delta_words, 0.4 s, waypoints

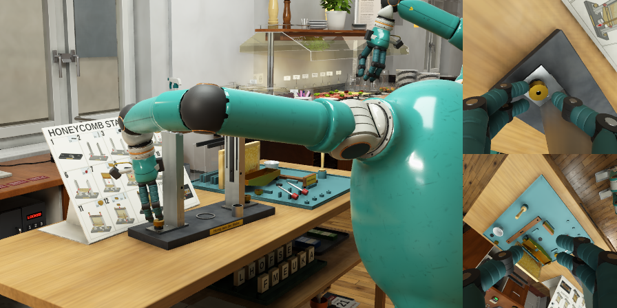R 421 113 1881, -29 95 11, 27 18 -95, 38, tips 0 -28 145, 12 27 147, -12 27 147. L -181 409 1369, 15 97 17, -7 -16 98, 26, tips 0 22 144, 12 -21 146, -12 -20 145. Base. Camera 480, 0 19 98, 100 0 0

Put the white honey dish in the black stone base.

R right 0 open 1t500500500i500500500m500500500 L left 35 up 59 away 51 tipaway 0 open 3t500501501i500498500m500497501 B500500500
